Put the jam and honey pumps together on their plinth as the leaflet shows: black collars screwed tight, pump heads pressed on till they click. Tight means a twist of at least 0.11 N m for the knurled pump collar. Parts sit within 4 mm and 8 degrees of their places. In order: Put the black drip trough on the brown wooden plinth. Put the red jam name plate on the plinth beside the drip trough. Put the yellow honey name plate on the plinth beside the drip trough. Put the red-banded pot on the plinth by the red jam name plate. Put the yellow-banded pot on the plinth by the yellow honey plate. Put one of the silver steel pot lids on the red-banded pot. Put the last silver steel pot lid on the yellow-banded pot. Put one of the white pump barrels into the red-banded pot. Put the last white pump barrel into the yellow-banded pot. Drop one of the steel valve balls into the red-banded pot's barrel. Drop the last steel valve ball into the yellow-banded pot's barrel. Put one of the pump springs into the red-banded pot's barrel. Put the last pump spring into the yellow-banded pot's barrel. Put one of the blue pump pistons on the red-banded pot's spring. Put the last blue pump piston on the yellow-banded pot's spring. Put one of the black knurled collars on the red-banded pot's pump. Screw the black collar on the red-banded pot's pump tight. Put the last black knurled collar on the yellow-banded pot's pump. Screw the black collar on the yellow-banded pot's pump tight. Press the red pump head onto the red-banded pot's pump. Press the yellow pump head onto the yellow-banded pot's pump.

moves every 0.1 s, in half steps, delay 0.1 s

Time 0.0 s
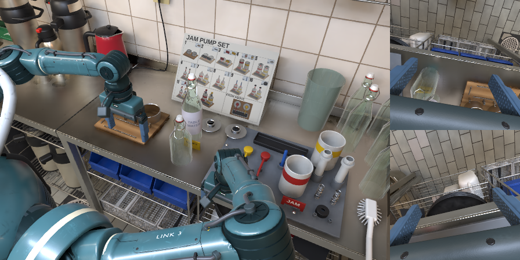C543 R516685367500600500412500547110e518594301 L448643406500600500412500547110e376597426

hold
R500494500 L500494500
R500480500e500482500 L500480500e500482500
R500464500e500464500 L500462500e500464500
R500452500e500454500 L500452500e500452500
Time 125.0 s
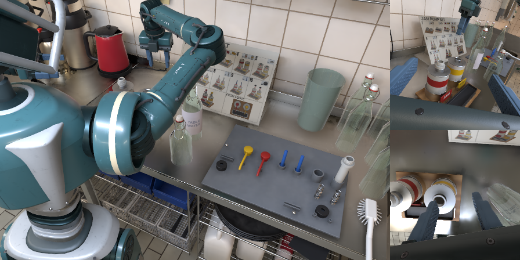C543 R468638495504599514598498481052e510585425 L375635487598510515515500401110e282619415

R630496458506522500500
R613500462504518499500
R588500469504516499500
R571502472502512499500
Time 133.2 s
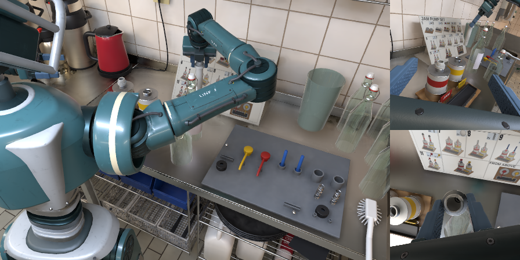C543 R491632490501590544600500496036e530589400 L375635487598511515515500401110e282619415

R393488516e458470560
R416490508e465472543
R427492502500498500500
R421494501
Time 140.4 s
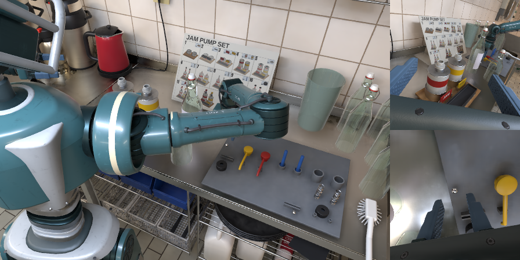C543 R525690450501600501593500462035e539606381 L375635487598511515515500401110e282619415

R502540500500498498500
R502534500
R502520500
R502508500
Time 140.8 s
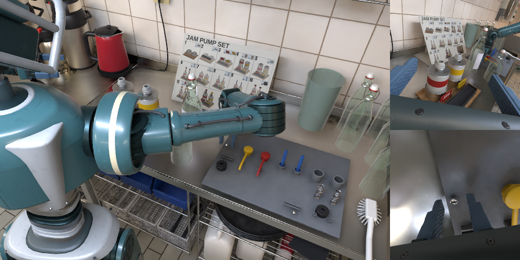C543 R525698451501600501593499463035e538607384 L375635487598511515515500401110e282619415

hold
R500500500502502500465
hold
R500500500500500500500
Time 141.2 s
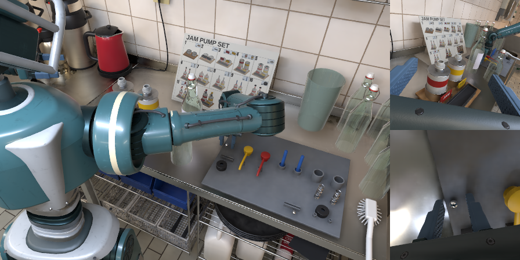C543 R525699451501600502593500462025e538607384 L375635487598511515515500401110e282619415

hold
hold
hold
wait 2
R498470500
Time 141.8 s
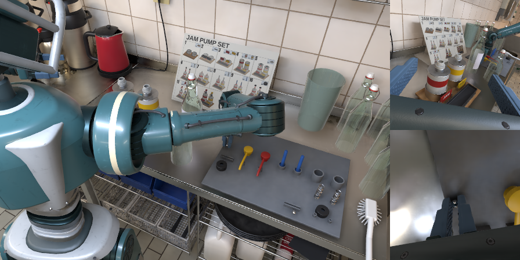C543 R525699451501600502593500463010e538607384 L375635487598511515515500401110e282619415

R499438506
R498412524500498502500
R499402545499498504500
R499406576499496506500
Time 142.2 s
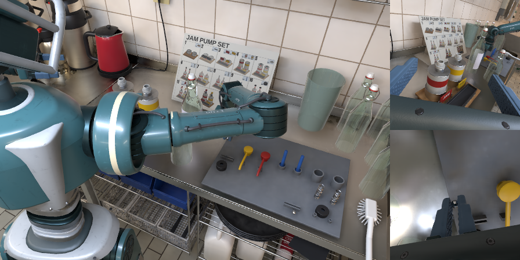C543 R525685454501600502593500463010e538605383 L375635487598510515515500401110e282619415

R496418600499494506500
R480428613499492504500e464468602
R462436610500490502500
R438446598500486500500
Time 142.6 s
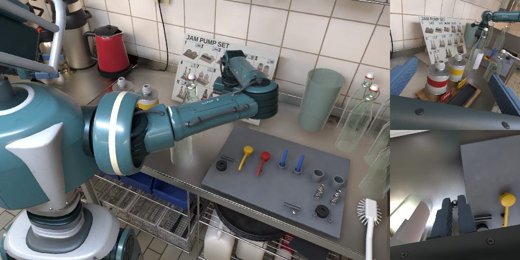C543 R523668474498600500594502467010e531599402 L375635487598511515515500401110e282619415

R422460581498484500500
R430476557498488500500
R444486535500492500500
R439488530500490498500
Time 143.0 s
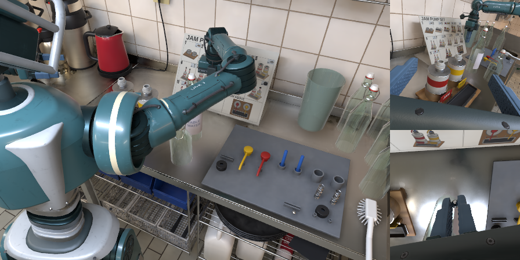C543 R508661489498600498597501476010e522597416 L375635487598511515515500401110e282619415

R421486536500488498500
R397484540500486498500
R381482538502484499500
R377482531502484500500
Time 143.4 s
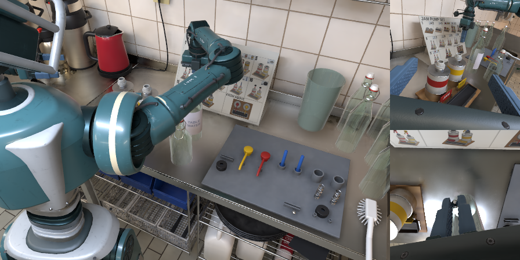C543 R490657496499600499599500485010e512595426 L375635487598511515515500401110e282619415

R385484523502486500500e442488543
R410488514502490500500e453486531
R434490510501492502500
R428490509501492502500
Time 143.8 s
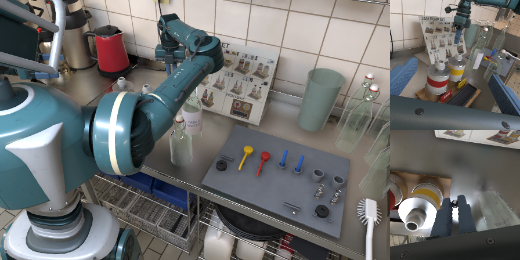C543 R468655500500600500600500494010e502593433 L375635487598511515515500401110e282619415

R406490512501490502500
R386488512502488500500
R380488511502488500500
R403492509502490499500
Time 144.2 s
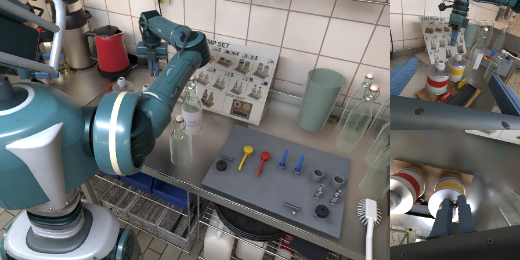C543 R447652502499600501600501502010e489592439 L375635487598511515515500401110e282619415

R428496507502492499500
R435502506502494499500
R424506506502494499500
R422512505500494498500
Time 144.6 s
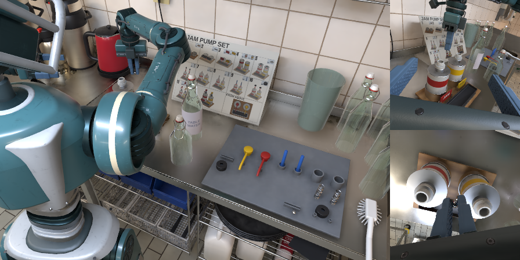C543 R431652503500600502600500507010e477593443 L375635487598511515515500401110e282619415

R433516504500496498500
R462512503
R487504501
hold
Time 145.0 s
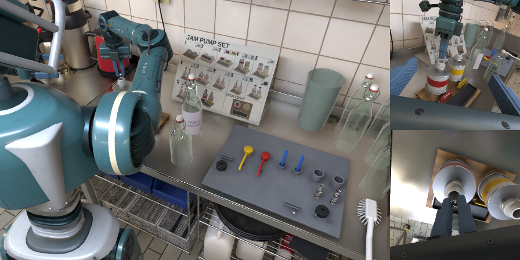C543 R419654504501600503600499510010e468595444 L375635487598511515515500401110e282619415

R500500500
hold
R500510502
R500520502
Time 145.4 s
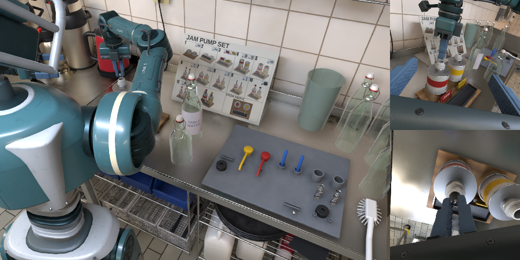C543 R419654504500600503600499510010e468595444 L375635487598511515515500401110e282619415

R501518502
R500506500500502498500
hold
R500498500500500500500
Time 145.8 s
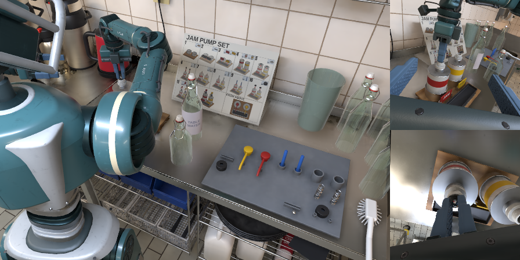C543 R419657504501600503600499509010e468596445 L375635487598511515515500401110e282619415

hold
hold
R500500500500500500514
hold
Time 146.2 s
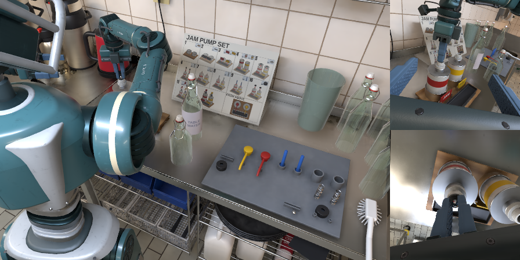C543 R419657504501600503600499509010e468596445 L375635487598511515515500401110e282619415

hold
hold
hold
hold
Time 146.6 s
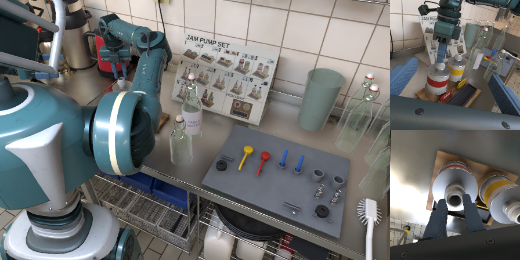C543 R419657504501600503600499509024e468596445 L375635487598511515515500401110e282619415

hold
hold
R501468496
R505436489498498501500
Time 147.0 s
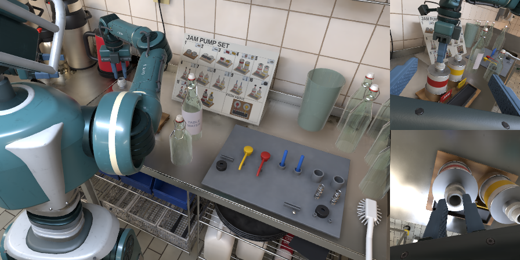C543 R419657504501600502600499509024e468595444 L375635487598511515515500401110e282619415

R523414465494494507500
R546416433491488512500
R566426409488486516500e624458459
R577442398487484517500e629468448
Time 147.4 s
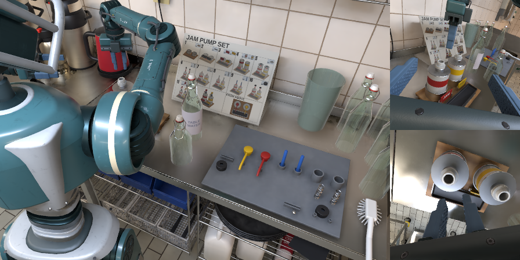C543 R426640494496600498599505515024e485586439 L375635487598510515515500401110e282619415

R586458396492484515500
R596470398498486510500
R603482402500488506500
R606490407505488505503
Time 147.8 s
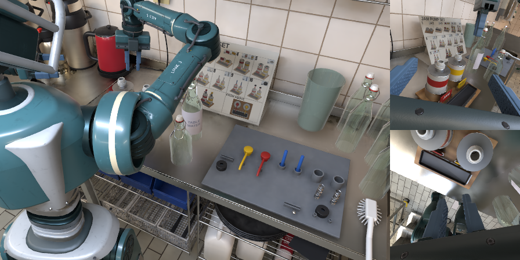C543 R445632474488599494596513525024e512584423 L375635487598510515515500401110e282619415

R596496421507490504500
R583500434507492504500
R567504449506494501500
R561506455506498501505
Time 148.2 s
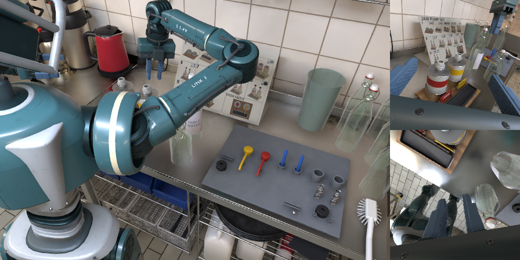C543 R464631458485599499594515532027e528589405 L375635487598510515515500401110e282619415

R575512447506500500500
R600518432510504500500
R614528425511510499500
R616538426509518498500
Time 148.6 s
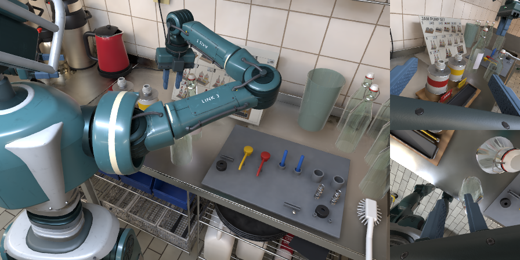C543 R482633447484599506594513531029e538598382 L375635487598510515515500401110e282619415

R614550432507528496500
R611558437506536493503
R598560448502538492500e487550396
R580554460500536494500
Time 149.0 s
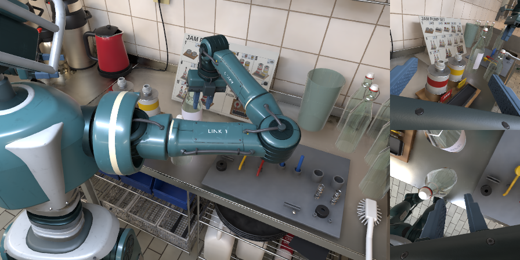C543 R506644433490598514599509511032e538610354 L375635487598511515515500401110e282619415

R561546472500530494500
R556544473498528493500
R571554462498534493500
R592566447498542493500
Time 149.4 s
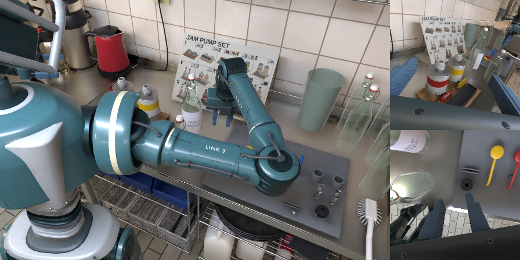C543 R519654427497599516599505489032e535614343 L375635487598511515515500401110e282619415

R602570431495540495500e468522430
R602564421493532496500e467520436
R600558414490522498500e468512440
R596550406490514498500e468506447
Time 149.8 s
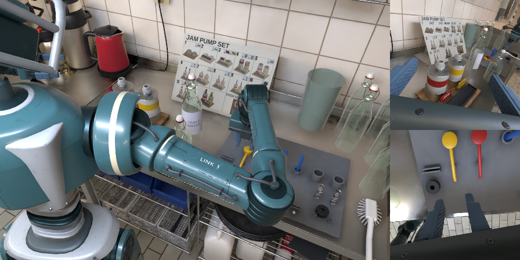C543 R541667413503599512593501463032e528618329 L375635487598511515515500401110e282619415

R591544401490506500500e470502453
R587538398492500500500e474500463
R583534401491496502500e480500472
R575532407492496500500e486500482
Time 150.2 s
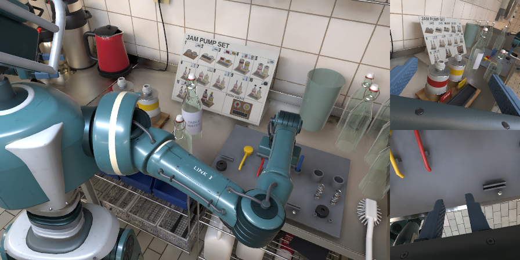C543 R560677392503600505592499460032e523618321 L375635487598511515515500401110e282619415

R561532422494498500500e492498490
R546526441e494500492
R524516469e497506497
R509506490e500500500
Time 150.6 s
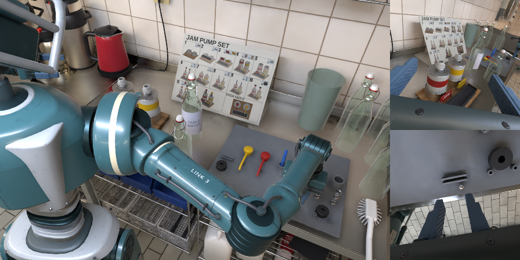C543 R573683377502600501592498461032e521618319 L375635487598511515515500401110e282619415

R500500500e500500500
hold
hold
R501524502
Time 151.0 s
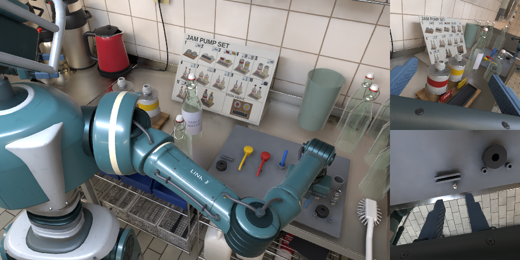C543 R573683377503600501592498461032e521618319 L375635487598511515515500401110e282619415

R503548505
R505556505
R503552503
R500544500e504514509
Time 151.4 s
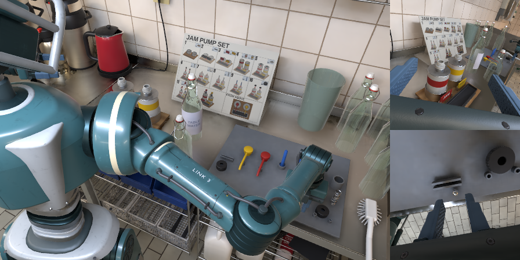C543 R573692378502600501592498461032e523620322 L375635487598511515515500401110e282619415

R500536500e499514504
R500522500e501510504
hold
hold
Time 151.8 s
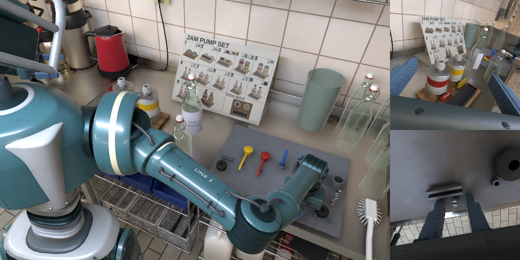C543 R574698378503600501592498461032e523622323 L375635487598511515515500401110e282619415

R500500500498498500468
hold
R500500500500500500500
hold
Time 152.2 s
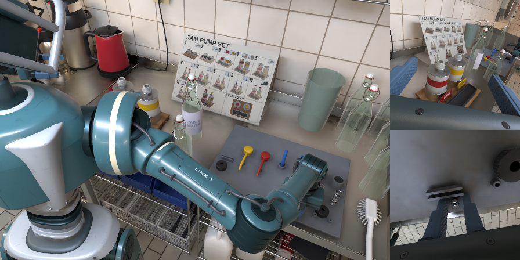C543 R574698378503600500593497462014e523622323 L375635487598511515515500401110e282619415

hold
hold
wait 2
R500470500
R497438503e495486488
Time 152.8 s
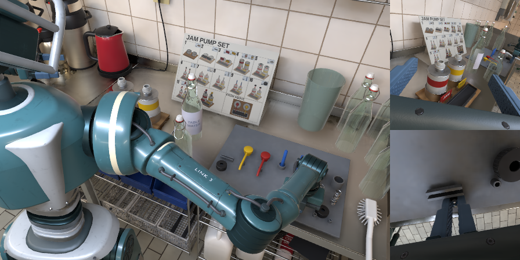C543 R574698378503600501592498462010e523621322 L375635487598511515515500401110e282619415

R485414519500502500500e495484488
R469410542502506500500e501484496
R447428571502508500500e510486509
R429450594502510500500e519494523
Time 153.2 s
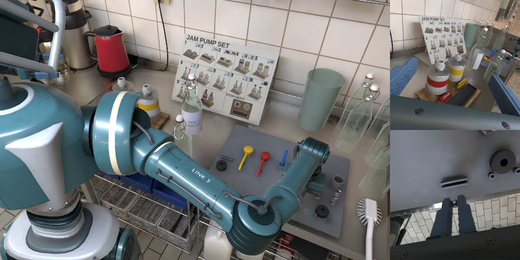C543 R569681384503600502591498459010e523618321 L375635487598510515515500401110e282619415

R418460605504512501500e526500537
R417460607504510501500e530496545
R416458603504504501500e534490554
R415456600504498501500e536488563
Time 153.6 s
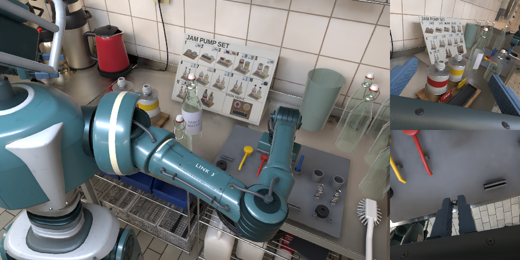C543 R552672405504600504588499453010e529617330 L375635487598511515515500401110e282619415

R416452596504490501500e535488566
R420450587504484501500
R436458566504482501500
R451468547502484500500
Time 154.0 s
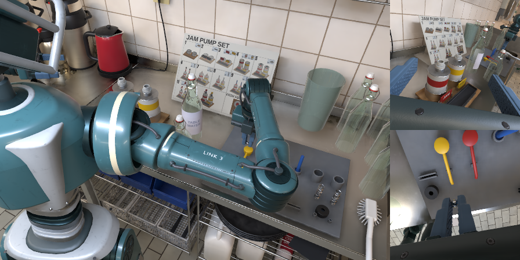C543 R534662423503600508592500460010e536613344 L375635487598511515515500401110e282619415

R454470544501484502500
R442462549501480502500
R421452559501478504500
R402444562501478504500
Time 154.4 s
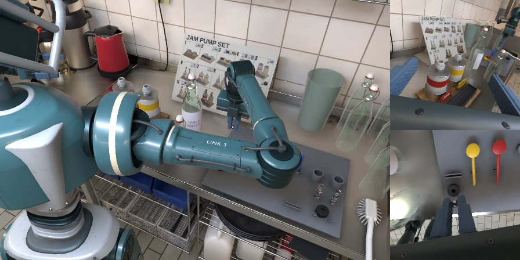C543 R522654433501600509596501472010e539609357 L375635487598511515515500401110e282619415

R393440556501482504500
R396444546499488506500
R416458532497494505500
R435470521497496503500
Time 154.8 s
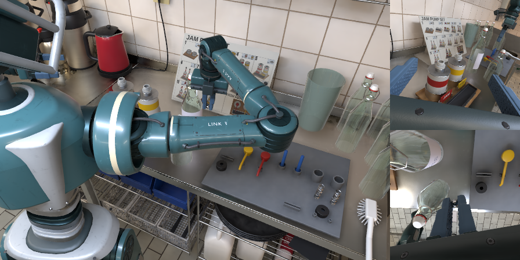C543 R501643444497600508598504483010e539602375 L375635487598511515515500401110e282619415

R437474521499498504500e489466553
R425474529497498503500e483460568
R406478546496496501500
R391490563496492501500
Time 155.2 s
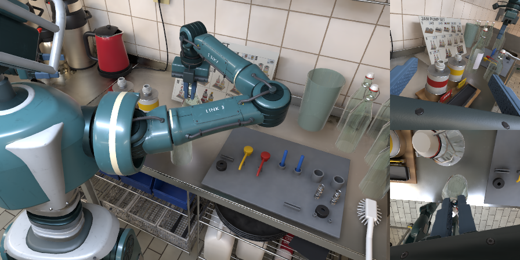C543 R486637448495600506599506485010e535594391 L375635487598511515515500401110e282619415

R396508579496490499500
R412522581499490498500
R437526569500492498500
R458524553500494498500
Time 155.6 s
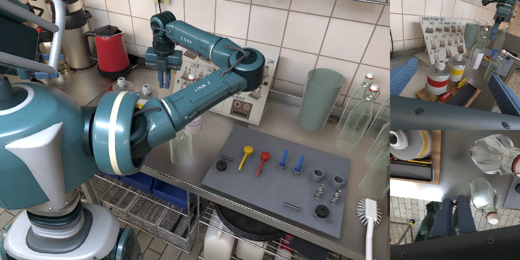C543 R465640464496600502600504492010e523590413 L375635487598511515515500401110e282619415

R463530557501494496500e453496554
R456538567501492494500
R447544579501492494500
R446548583501492496500
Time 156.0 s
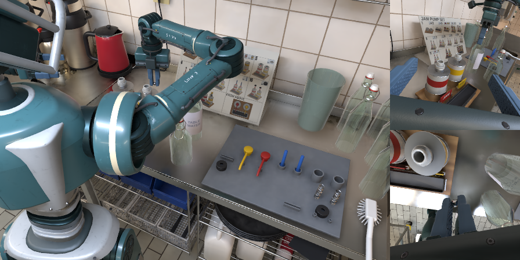C543 R456646476499600502600501497010e511590426 L375635487598511515515500401110e282619415

R456544576501494496500
R469534558
R483520533502498499500
hold
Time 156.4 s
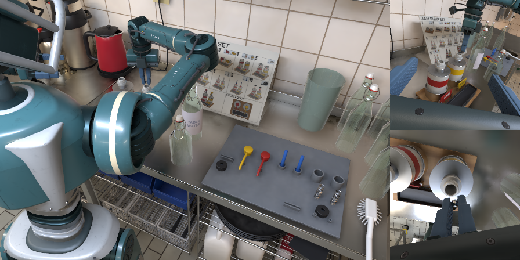C543 R446654490501600502600499500010e499594435 L375635487598511515515500401110e282619415

hold
hold
hold
hold
